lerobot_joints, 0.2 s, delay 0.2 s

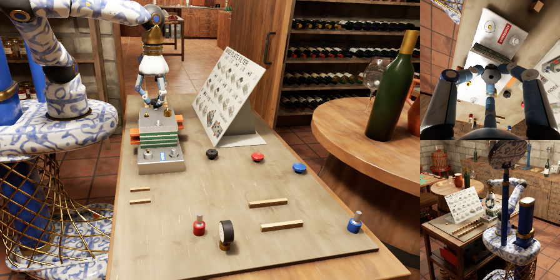R joints 99 50 99 117 -51 80 24, 372 -188 155, 0 -1 -100, 99 -11 0, 32, tips 0 -22 146, 22 13 146, -21 13 146. Torso joints 482. Base. Camera 330 -1116 479, 22 87 -45, 97 -22 4
{"j1.pos": 98.6, "j2.pos": 49.5, "j3.pos": 98.8, "j4.pos": 116.8, "j5.pos": -50.5, "j6.pos": 79.6, "j7.pos": 23.7, "grip.pos": 23, "thumb_x.pos": 0.0, "thumb_y.pos": -22.1, "thumb_z.pos": 146.0, "index_x.pos": 22.2, "index_y.pos": 12.6, "index_z.pos": 145.8, "middle_x.pos": -20.7, "middle_y.pos": 13.2, "middle_z.pos": 146.0, "t1.pos": 481.9, "forward.pos": 0.0, "left.pos": 0.0, "turn_left.pos": 0.0}

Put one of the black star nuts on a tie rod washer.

{"j1.pos": 99.0, "j2.pos": 36.9, "j3.pos": 90.6, "j4.pos": 116.0, "j5.pos": -39.6, "j6.pos": 70.8, "j7.pos": 65.8, "grip.pos": 12, "thumb_x.pos": 0.0, "thumb_y.pos": -11.5, "thumb_z.pos": 141.1, "index_x.pos": 5.7, "index_y.pos": 3.6, "index_z.pos": 138.3, "middle_x.pos": -5.1, "middle_y.pos": 5.0, "middle_z.pos": 138.9, "t1.pos": 482.5, "forward.pos": 0.0, "left.pos": 0.1, "turn_left.pos": 0.0}
